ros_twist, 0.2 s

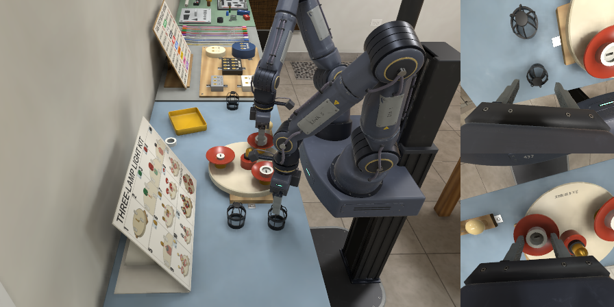R 318 -99 100, 0 0 -100, 16 99 0, 55. L 303 222 104, 0 0 -100, -38 -92 0, 74. Base. Camera 504 967 854, -6 -79 -61, -100 5 2

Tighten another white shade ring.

right_twist: {linear: {x: -0.003, y: 0.000, z: 0.002}, angular: {x: 0.00, y: 0.00, z: 0.00}}
right_gripper: {position: 0.055}
left_twist: {linear: {x: 0.000, y: 0.000, z: 0.000}, angular: {x: 0.00, y: 0.00, z: 0.00}}
left_gripper: {position: 0.074}
cmd_vel: {linear: {x: 0.000, y: 0.000}, angular: {z: 0.00}}
